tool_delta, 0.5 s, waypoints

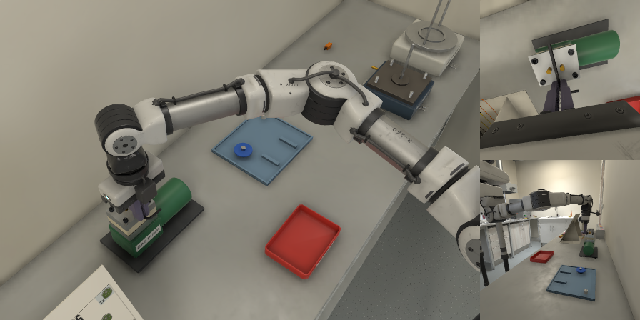R -174 725 499, 1 100 0, 63 -1 78, 5. Base. Camera 866, 2 75 66, 100 -3 0

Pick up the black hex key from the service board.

R499500500500499500512 B500500500
